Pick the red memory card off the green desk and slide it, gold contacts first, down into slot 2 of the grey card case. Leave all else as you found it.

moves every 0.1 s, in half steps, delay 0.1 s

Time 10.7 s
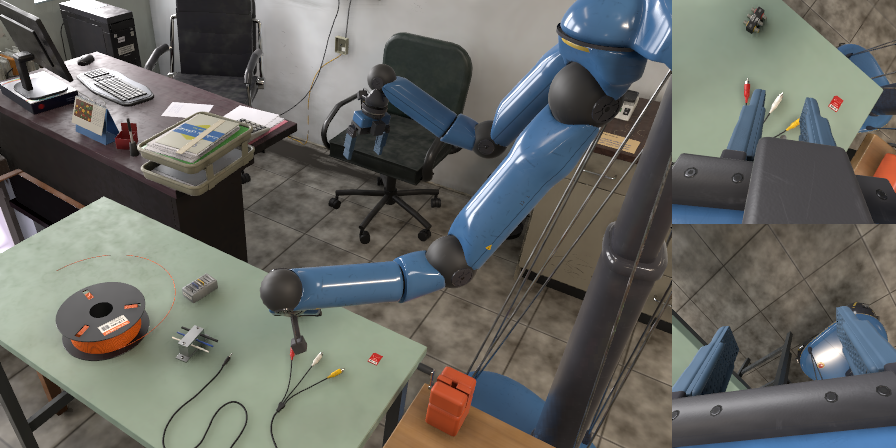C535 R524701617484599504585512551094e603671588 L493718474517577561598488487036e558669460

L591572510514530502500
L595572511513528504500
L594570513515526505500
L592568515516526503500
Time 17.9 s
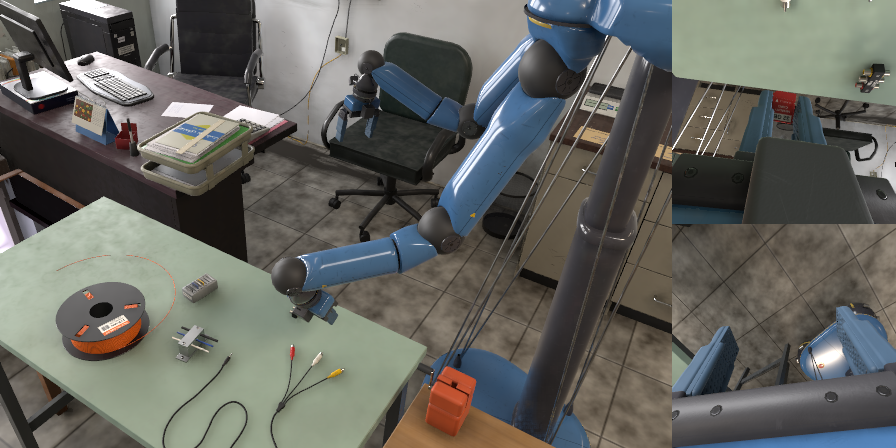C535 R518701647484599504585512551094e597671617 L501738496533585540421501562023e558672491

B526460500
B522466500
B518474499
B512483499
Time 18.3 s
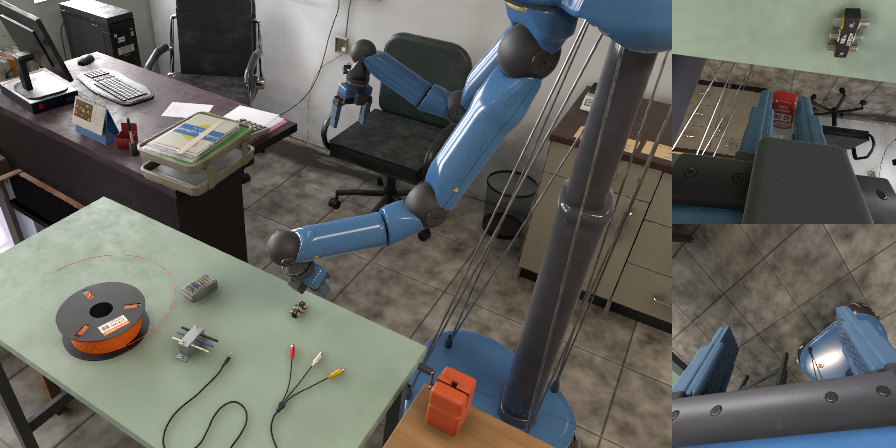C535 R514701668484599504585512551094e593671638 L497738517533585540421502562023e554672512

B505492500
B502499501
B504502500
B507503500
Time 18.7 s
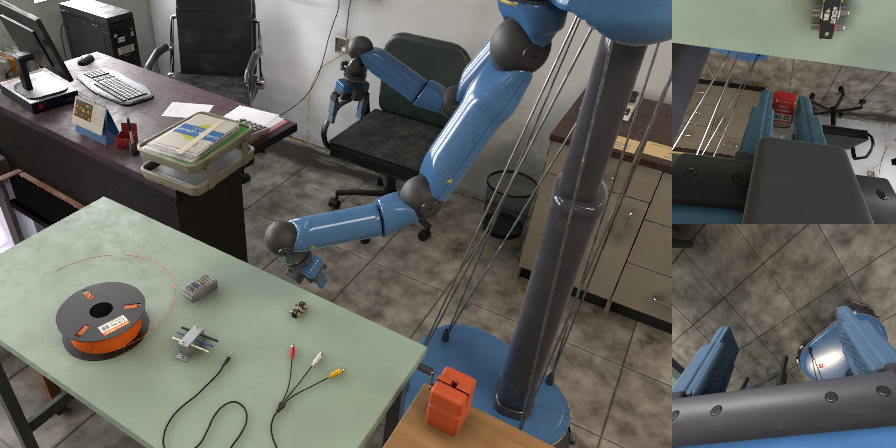C535 R512701674484599504585512551094e591671644 L496738523533585540421502562023e552672518

B511504500
B514505499
B518507499
B520508500
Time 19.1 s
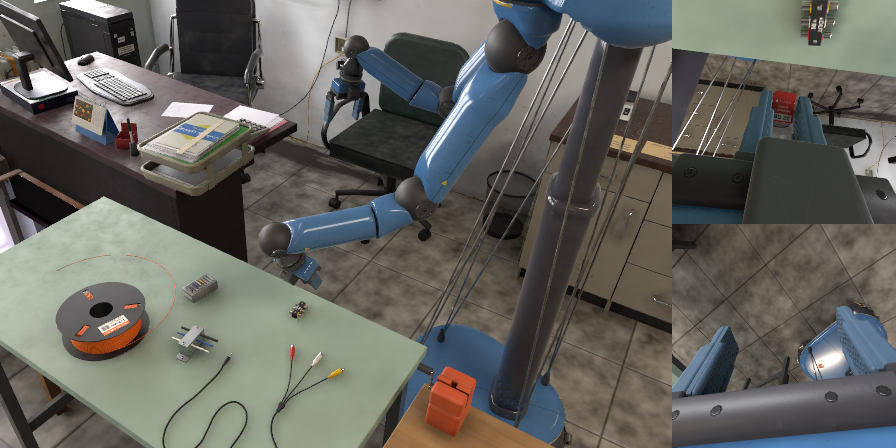C535 R508701673484599504585512551094e587671644 L491738522533585540421501562023e547672518

B522509500
L501500496 B524510499
B527511499
B530511499
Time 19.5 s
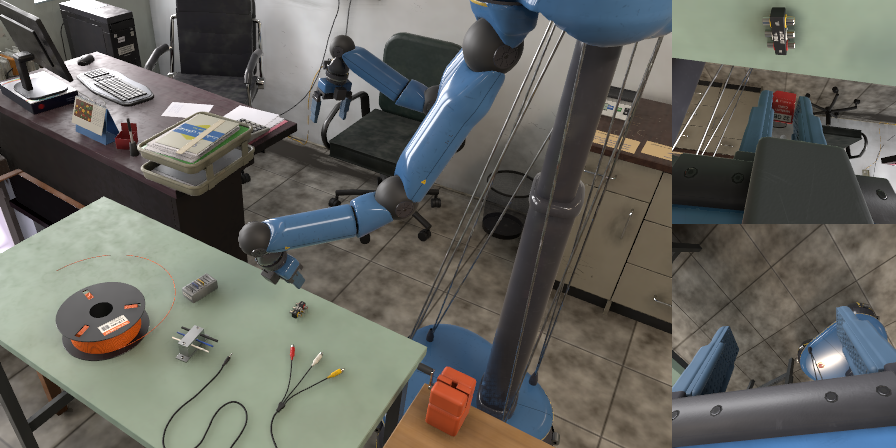C535 R497701673484599504585512551094e576671644 L480738522533585540422501562023e537672518

B531512499
B532513499
B534513499
B535514499
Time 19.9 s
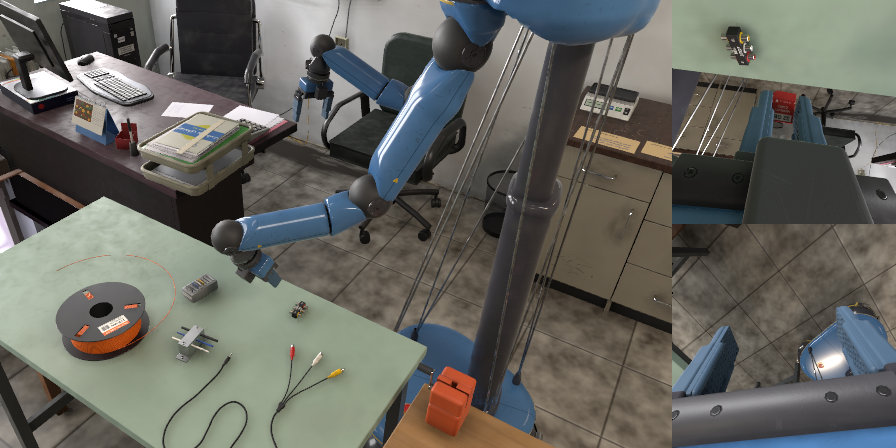C535 R480701674484599504585512551094e557671644 L463738524533585540422501562023e517672519

B535514500
B534514500
B534513499
B535513499
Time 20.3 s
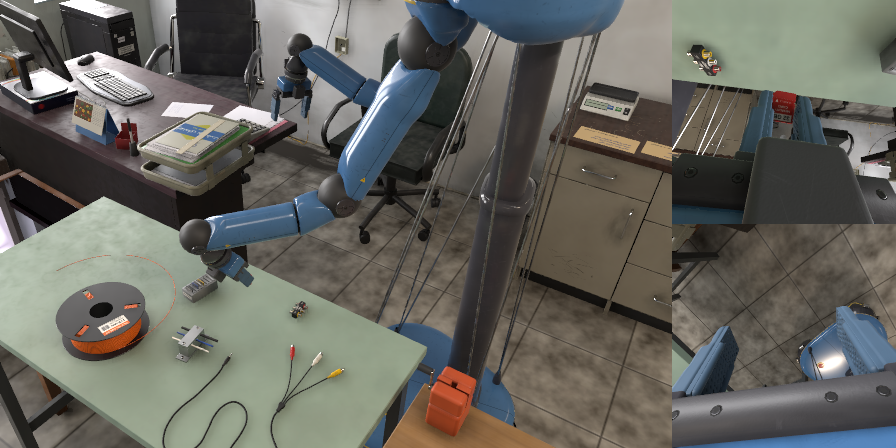C535 R466701674484599504586511551094e545671644 L448738523533585540422501562023e505672519

B534513499
B532513499
B531513499
B530512499
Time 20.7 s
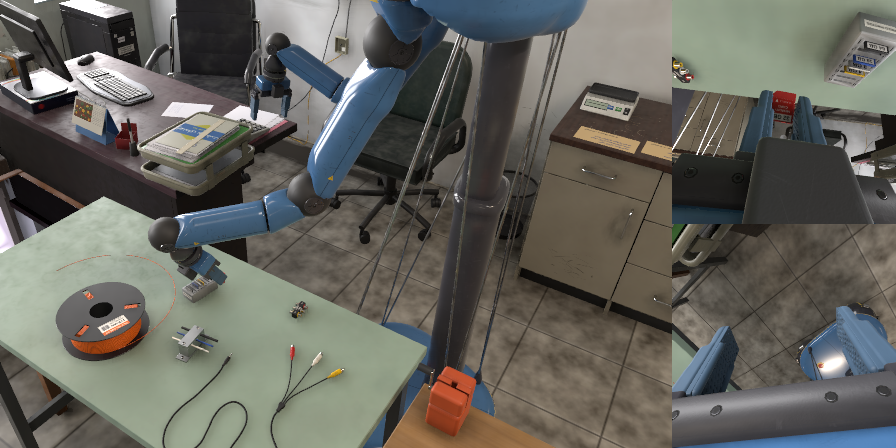C535 R450701675484599504586511550094e529671645 L432738524534585540422501563023e488672519

B528511499
B525510500
B522509500
B520508499
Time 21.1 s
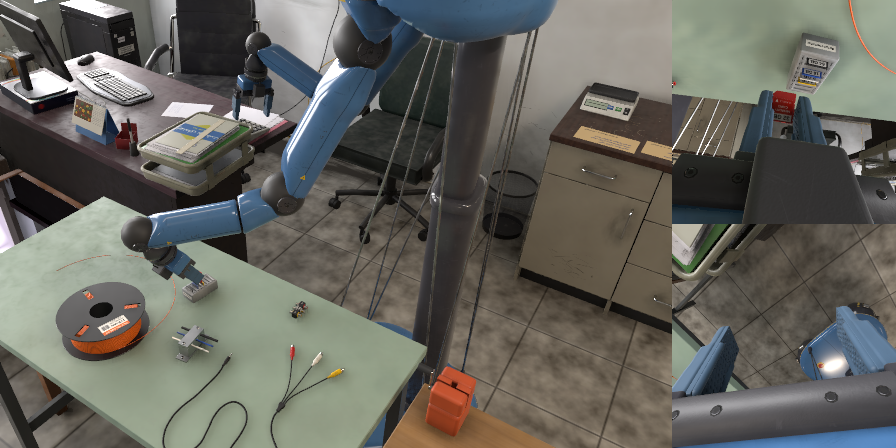C535 R436701675484599504586511550094e515671645 L418738525534585540422501563023e475672520

B518506499
B514505500
B511505500
B508504500
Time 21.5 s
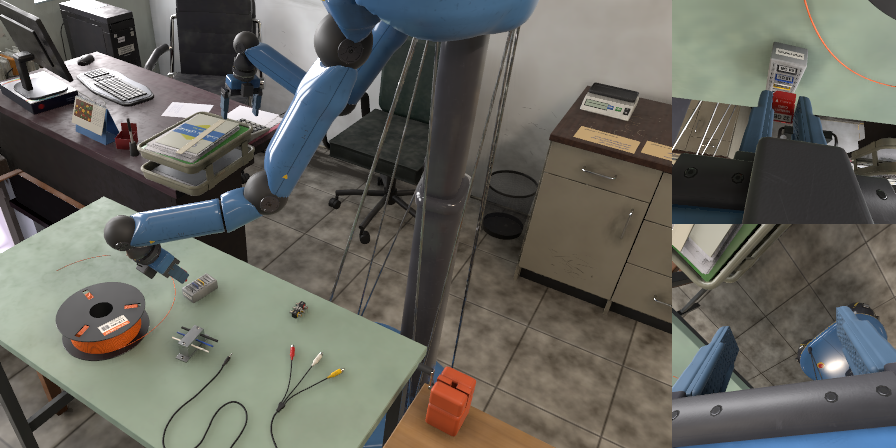C535 R428701676484599504586511550094e507671645 L409738525534585540422501563023e466672520

B505502500
hold
hold
L514508508506502495500
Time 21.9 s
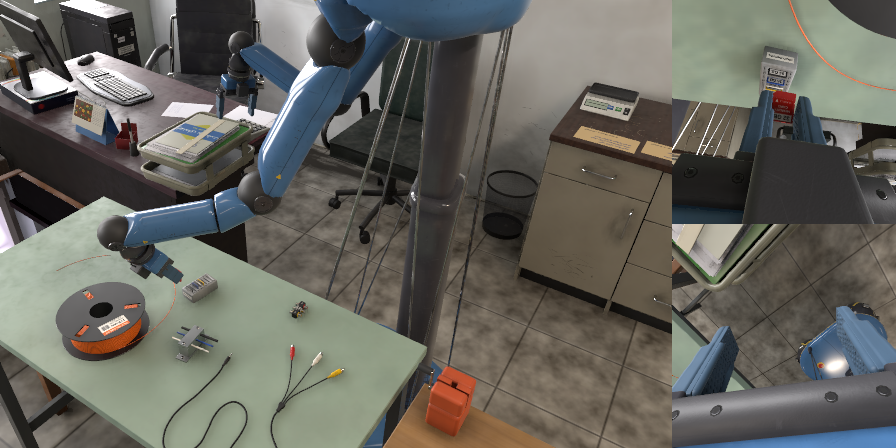C535 R425701675484599504586511550094e504671645 L407738525534585540422501563023e463672520

L526520516512502489500
L528524517514502487500
L525522516514502489500
L516514509508502494500
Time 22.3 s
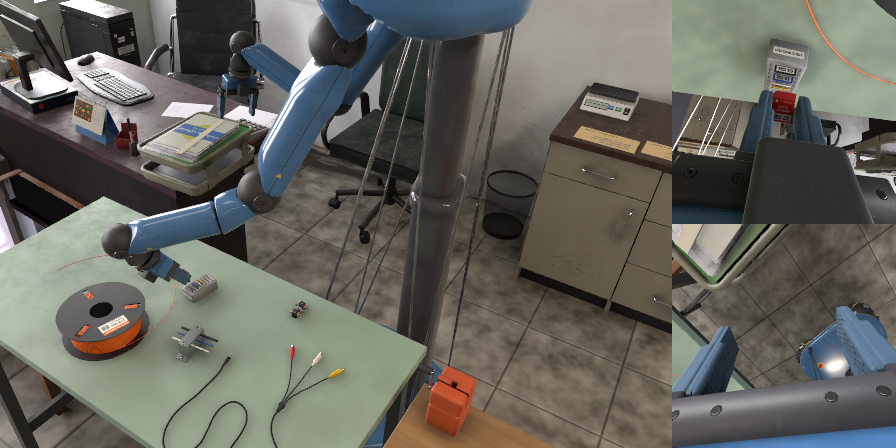C535 R426701676484599504586512550094e505671645 L412742528541579546423502564023e462671519

hold
hold
hold
L500500500
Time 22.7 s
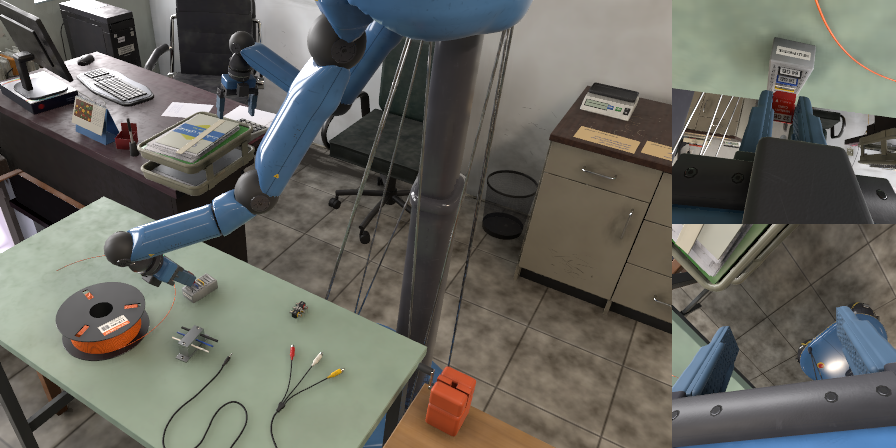C535 R426701676484599504586512550094e505671645 L414743529542577548424502565023e462671519

L498504499
L498508499
L498510499
L498510499499500498500
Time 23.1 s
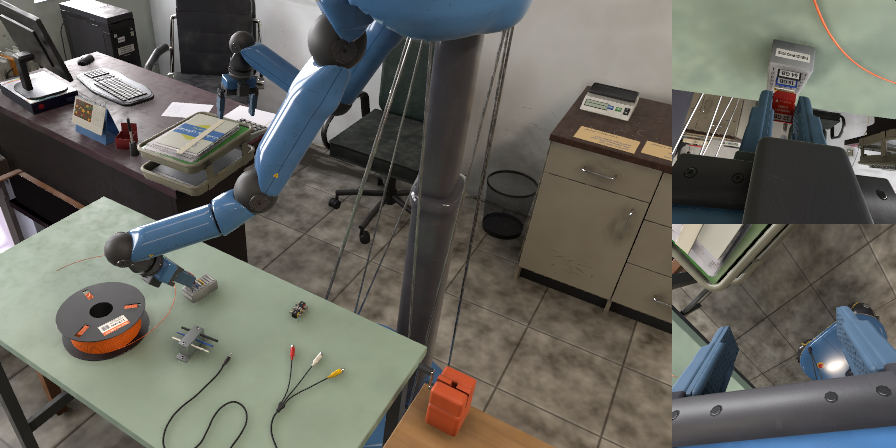C535 R426701676484599504586512550094e505671645 L413745529542577548424502565023e461670519

L498510499
L499508502500500500500
L501508502
L500508500
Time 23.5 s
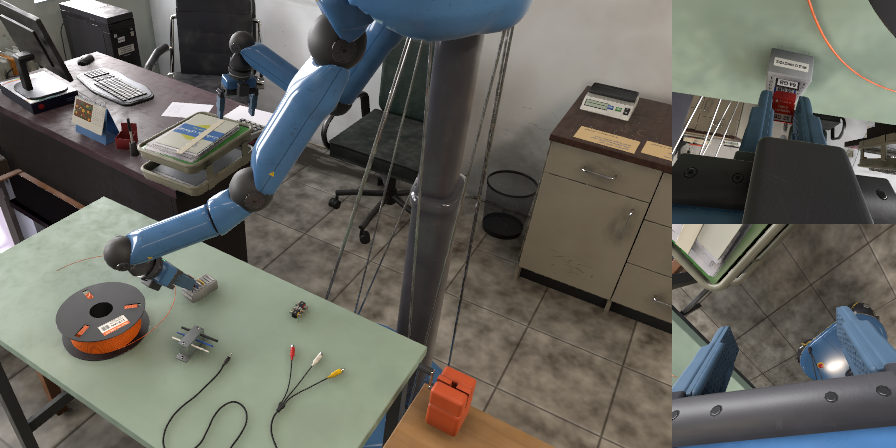C535 R426701676484599504586512550094e505671645 L413747529543577547424503565023e459669519

L501510498
L500508500
L500508500
L500508500
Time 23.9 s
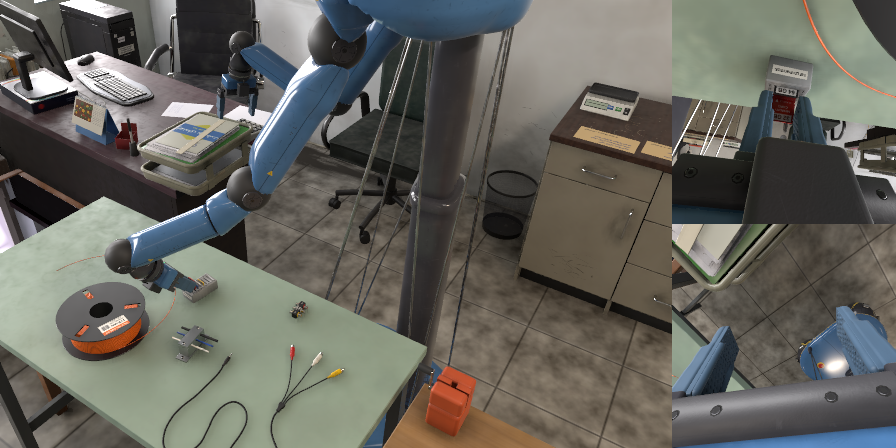C535 R426701676484599504586512550094e505671645 L413749529543577548424503565023e458669518

L500510500
L500508500
hold
hold
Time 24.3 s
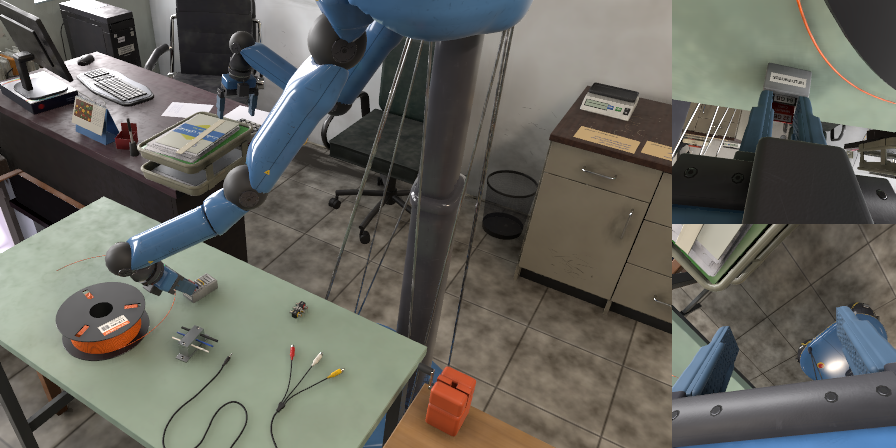C535 R426701676484599504586512550094e505671645 L413751529543577548424503565023e456668518

L500498500500500500514
L500500500500500500509
hold
hold
hold
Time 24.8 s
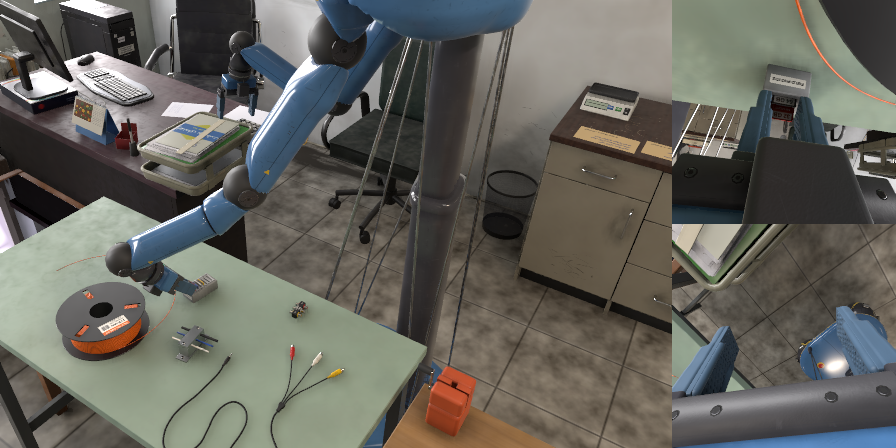C535 R426701676484599504586512550094e505671645 L413751529543577547424503565032e456668518

hold
L502498501
L499488498
L496478493499500502500
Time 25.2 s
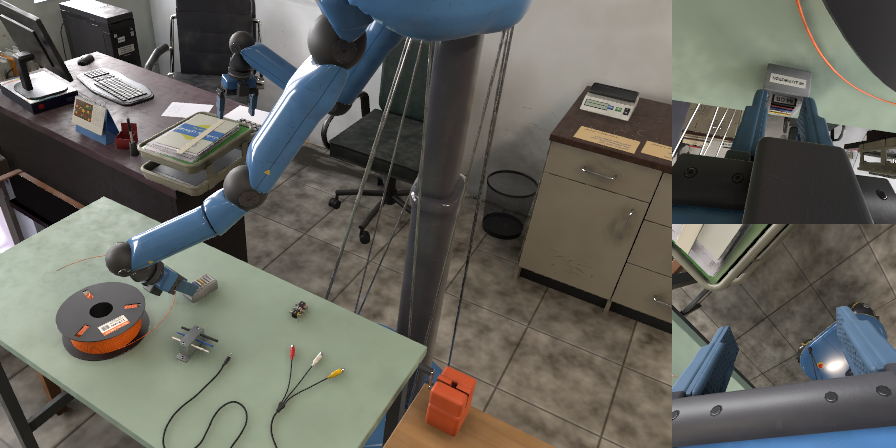C535 R426701676484599504586512550094e505671645 L413750529543577547424503565032e456668518

L486462483494500507500
L477444472488500511500
L468436459483500514500
L462438453483500514500
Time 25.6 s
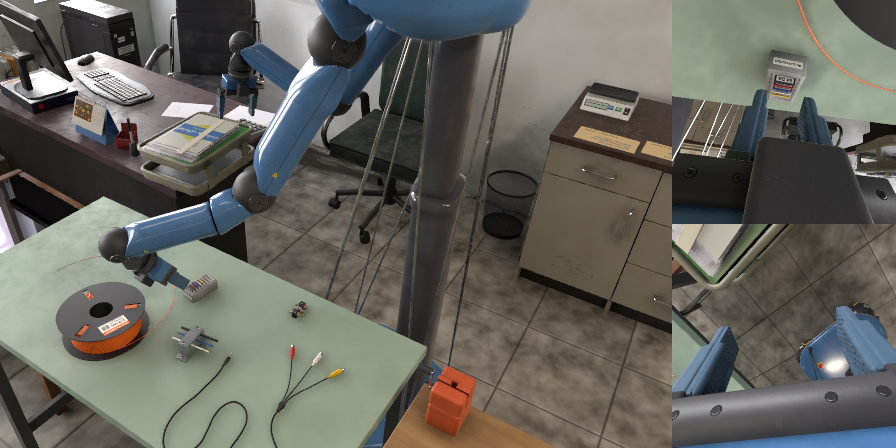C535 R426701676484599504586512550094e505671645 L409741524538582542424502565032e461670519

L466450459488500511500
L475468472492500506500
L486484485495500503500
L495494494
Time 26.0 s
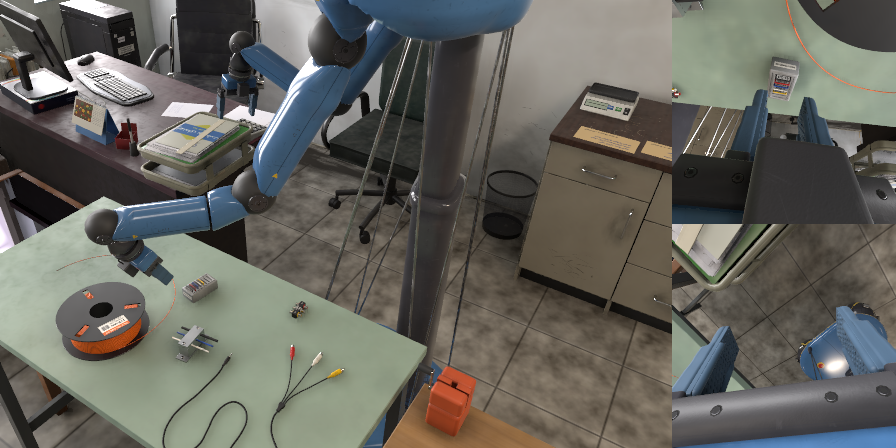C535 R426701676484599504586512550094e505671645 L402731516531588535424502564032e460670517

hold
hold
hold
hold
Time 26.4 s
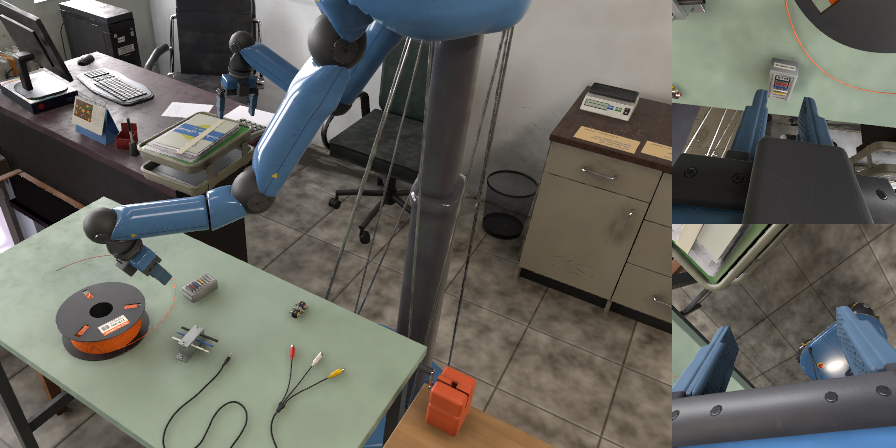C535 R426701676484599504586512550094e505671645 L402731516531588535424502564032e460670517

hold
hold
hold
hold
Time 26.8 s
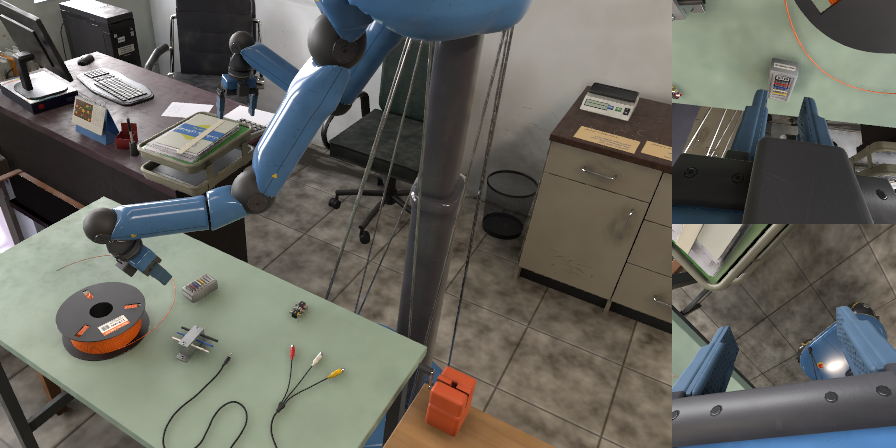C535 R426701676484599504586512550094e505671645 L402731516531588535424502564032e460670517

hold
hold
hold
hold
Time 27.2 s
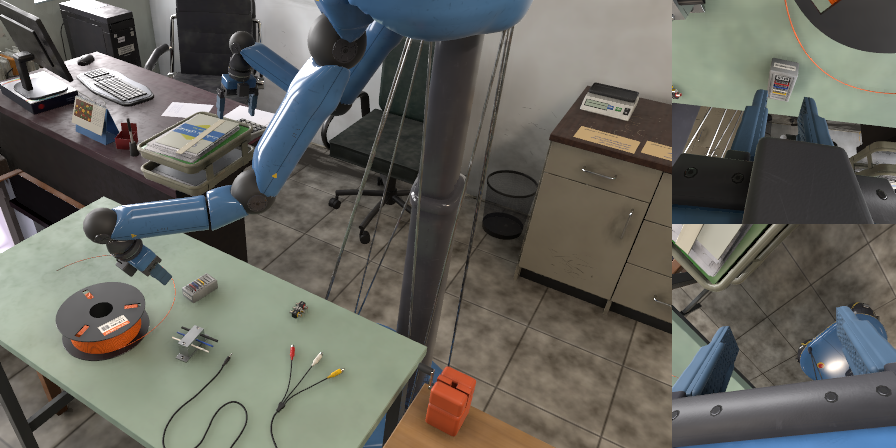C535 R426701676484599504586512550094e505671645 L402731516531588535424502564032e460670517

done
